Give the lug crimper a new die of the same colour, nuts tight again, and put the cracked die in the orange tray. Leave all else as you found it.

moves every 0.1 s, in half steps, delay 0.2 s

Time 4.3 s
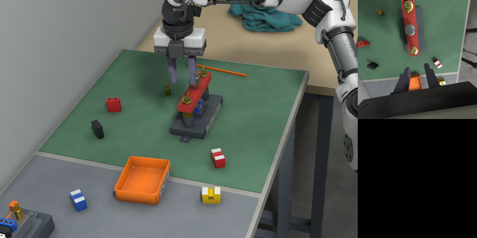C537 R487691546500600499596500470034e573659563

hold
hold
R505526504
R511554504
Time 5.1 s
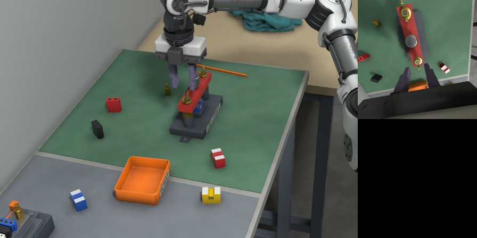C537 R488703550500600500593500464034e575664566

R500516500
R500504500
hold
R500500500500500500466
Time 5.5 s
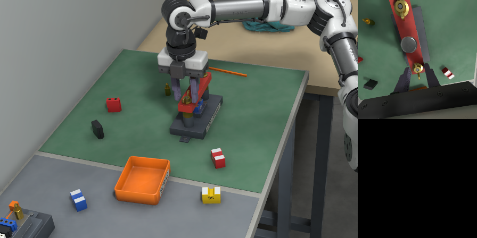C537 R488709550500600500593500464034e576666567

hold
hold
hold
hold
hold
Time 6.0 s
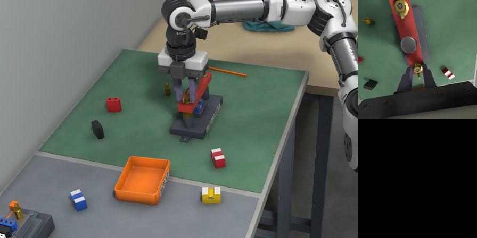C537 R488709550500600500593500464015e576666567

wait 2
R500500500500454500500e497508502
R500500500500406500500
R500498500500380500500
R500498500500380500500
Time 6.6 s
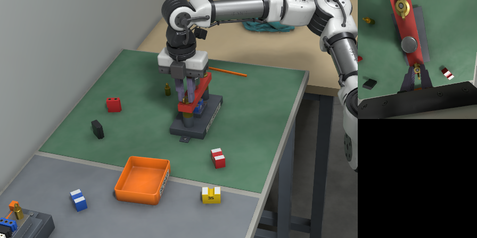C537 R488709550500600500599500484015e575668568

R500498500500380500500e497508502
R500498500498388501528e500498500
R500500500498428501500
R500500500500470500500
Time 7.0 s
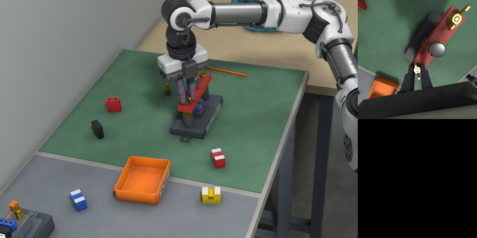C537 R488709550500600501578500562015e574672569

R500500500
hold
hold
R500500500
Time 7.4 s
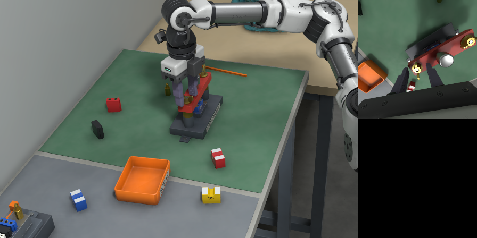C537 R488709550500600501562500578043e574673569

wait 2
R471498501500502500500
R446498498500504500500
R444500482500506500500
R464500465500506500500
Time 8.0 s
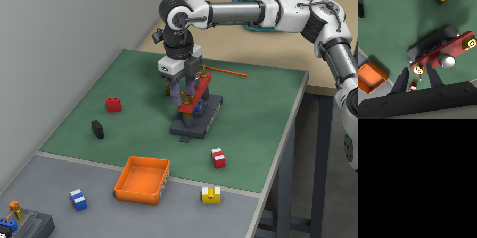C537 R483708550500600500564500577043e569672568

R494498452501506502500
R522500449500506500500
R545500467498506501500
R554498490498506501500
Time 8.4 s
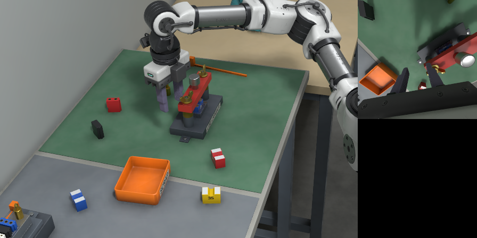C537 R481709542500600501567499574043e565671567

R542498523500506500500
R521500545500506500500
R490500554499506498500
R465500551500506500500
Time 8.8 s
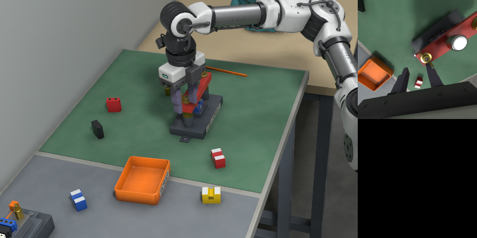C537 R488708544500600500570500572042e573671569

R447500526502506499500
R446500498502506499500
R466500468500506500500
R489500451501506502500
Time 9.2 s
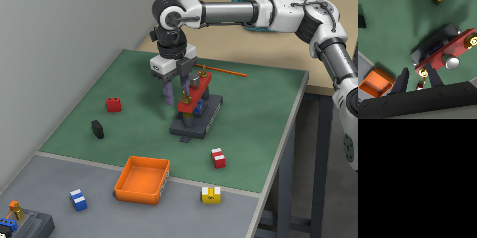C537 R480708550501600500573499568044e566671567

R519500449501506502500
R542498459
R550498488498506501500
R544498519497506500500e548498507
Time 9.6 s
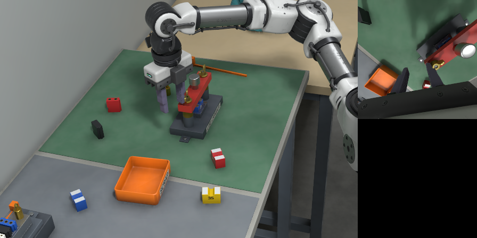C537 R482708541500600501575499566043e567670567

R522500546499506498500
R499500556499506498500
R468500551500508500500
R448502534500506500500
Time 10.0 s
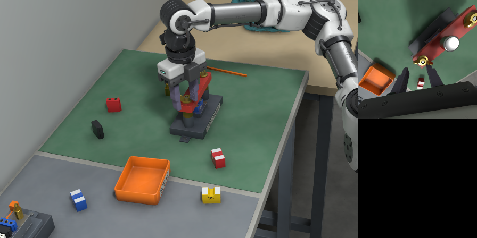C537 R487708547500600500578500563042e573670568

R447500499503506500500
R463500470503506500500
R489498451501506502500
R514500445500504500500
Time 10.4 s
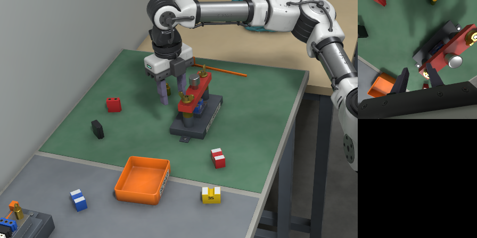C537 R479708549500600501581500559043e565670567

R539498459500504500500
R553498484500506500500
R546498518498508501500
R527500543497506500500
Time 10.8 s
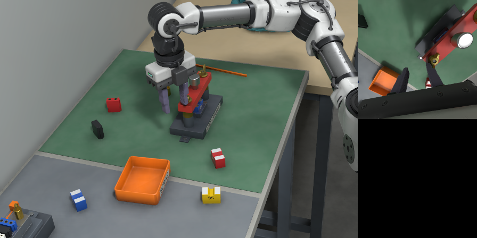C537 R484708541500600501583500556042e569668567

R499500556499506498500
R472500556502506499500
R452502533502506499500
R448502504500506500500
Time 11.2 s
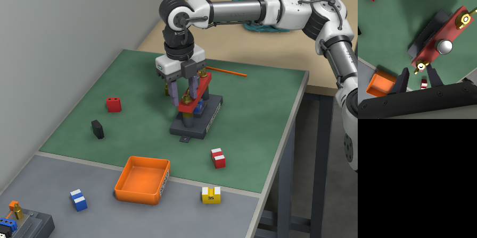C537 R485708550500600500585500552043e572670568

R463500470500506500500
R483498450501506502500
R511498444501506502500
R537500455500506500500
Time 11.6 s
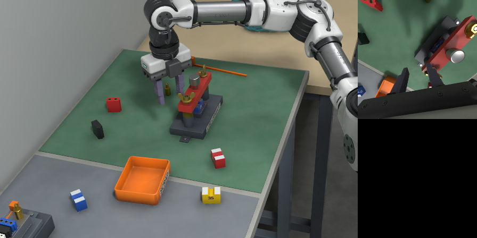C537 R478708547500600500587500549043e564669566

R550500483500506500500
R546500515498506501500
R527498543497506500500
R504498556499506498500
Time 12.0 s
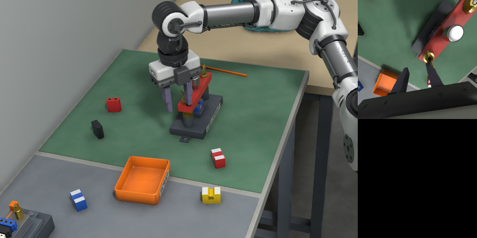C537 R485708543499600501589500545042e571668567

R475500553502506499500
R463500540502506499500
R495502506
R538502484e537492503
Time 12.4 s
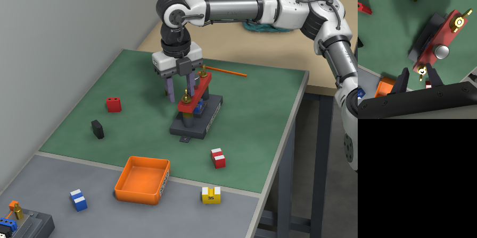C537 R483707552500600500591500542043e570669567

R541500482
R520500493
hold
hold
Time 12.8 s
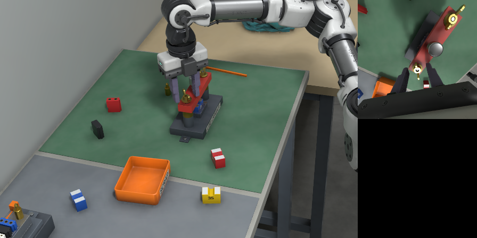C537 R488708550500600501591500541043e575668568

R500498500500500500460
R500498500500500500460
R499500498500500500460
hold
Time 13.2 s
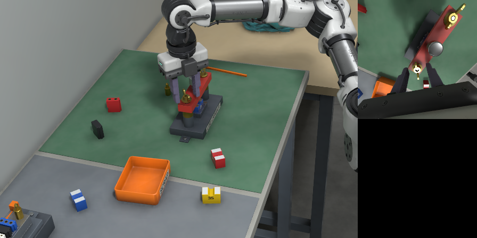C537 R488708550500600500591500541043e575668568

R500500500500500500468
hold
hold
R500492500
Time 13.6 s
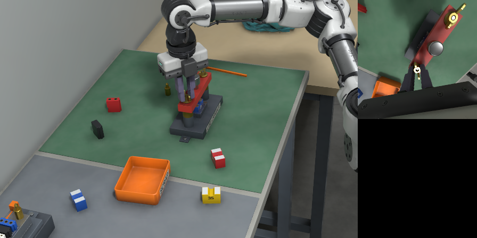C537 R488708550500600500591500541015e575668568

R500488500
R500488500
R500496500
hold
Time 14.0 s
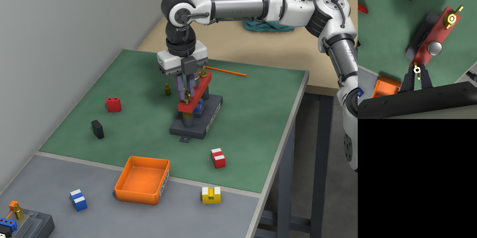C537 R488706550500600500591500541015e575667567

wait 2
R494486482500504500500
R486474461500508500500
R474478432500514500500
R468500417500520500500
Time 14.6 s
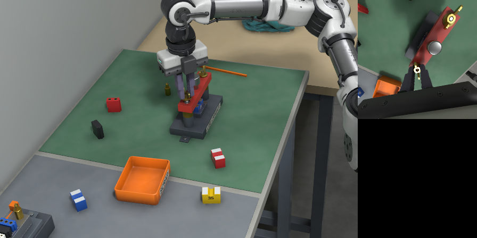C537 R487704548500600500592500540015e573666566

R469534418500522500500
R475564436500524500500
R487588465498524501500
R496600488498524501500
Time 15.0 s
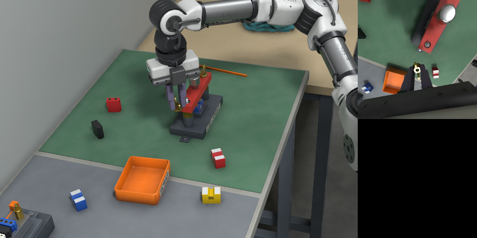C537 R482707532500600501596499527015e564664564

R502596499498520501500
R500582500500518500500
R500560500
R500540500500504500522
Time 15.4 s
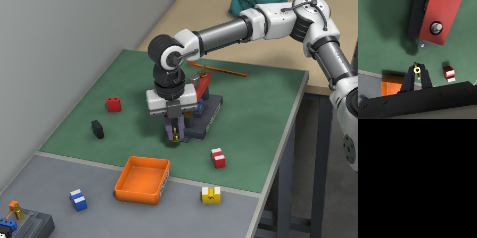C537 R481726530500600500599500511015e563671567

R503526500
hold
hold
R498504501500500500500
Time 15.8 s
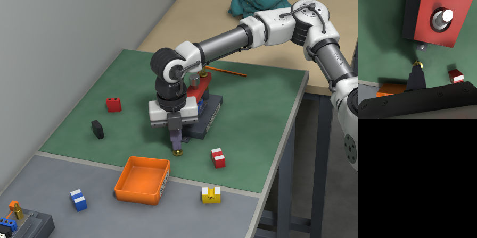C537 R481731530500600500600500508009e563672567

R498502501500500500481
hold
R498504501
hold
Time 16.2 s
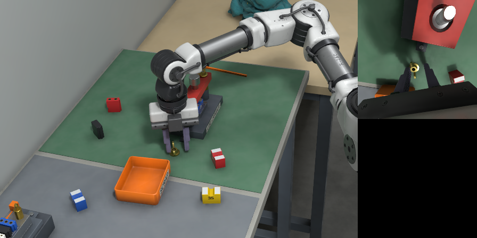C537 R481731530500600500600500508032e563672567

R500502500
R500502500500500500523
hold
hold
hold
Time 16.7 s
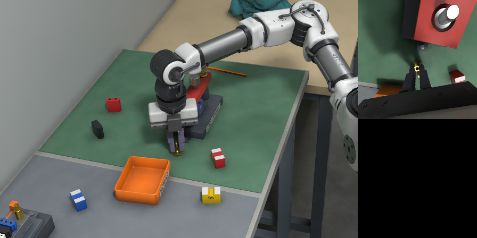C537 R480731530499600500600501507011e563672567

hold
hold
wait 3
R501502502
R501486502
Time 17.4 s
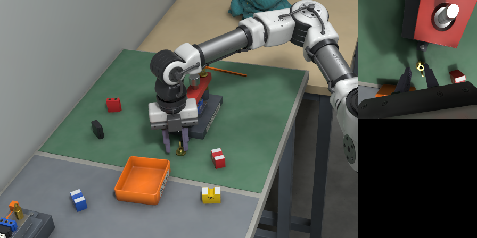C537 R480731529499600500600501507033e563672567

R501456502
R498422501500504500500
R498402501500510500500
R502396509500516497500
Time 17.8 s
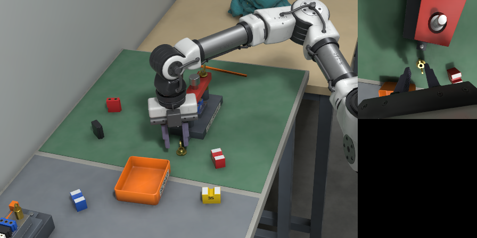C537 R480723530499600500600501506034e564669566

R507398520500518497500e507470490
R515412541500518500500e516492501
R524434567500518500500e530500507
R531460586500518500500
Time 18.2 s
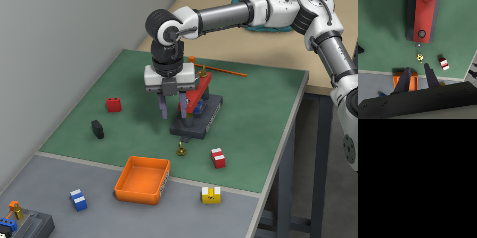C537 R482703534500600500600500495034e565662564

R536480595500518500500
R537494600500518500500
R538500601502518499500
R538502601502518499500e545502504
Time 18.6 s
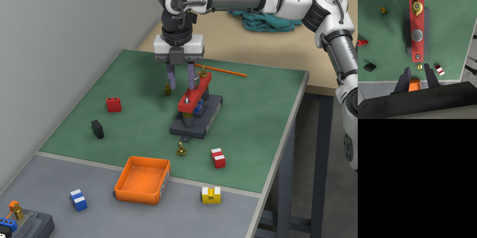C537 R489697552500600500598500482034e575663566

R539500600500518500500e542494499
R536504593500516500500e534496499
R530510580500514500500
R519512556502512499500
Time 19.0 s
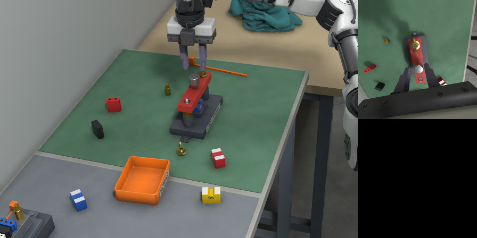C537 R496698572500600500595500470034e583663566

R509508526
hold
R499500498
R500500500
